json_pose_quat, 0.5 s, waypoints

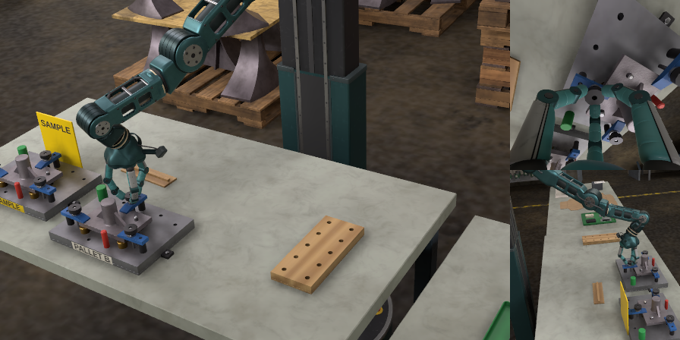R 522 -172 88, 3 -1 -100, 100 -4 3, 25, tips 0 -22 152, 18 10 152, -18 10 152. Base. Camera 1590 1019 1080, -68 -51 -52, -56 82 -8
{"arm": {"position": [0.522, -0.172, 0.088], "rotation": [0.016, 0.720, 0.694, 0.008], "gripper": 0.025, "thumb": [0.000, -0.022, 0.152], "index": [0.018, 0.010, 0.152], "middle": [-0.018, 0.010, 0.152]}, "base": [0.000, 0.000, 0.000]}

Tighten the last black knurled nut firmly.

{"arm": {"rotation": [0.003, 0.981, 0.196, 0.002], "gripper": 0.011, "thumb": [0.000, -0.009, 0.146], "index": [0.003, 0.002, 0.144], "middle": [-0.002, -0.001, 0.143]}}
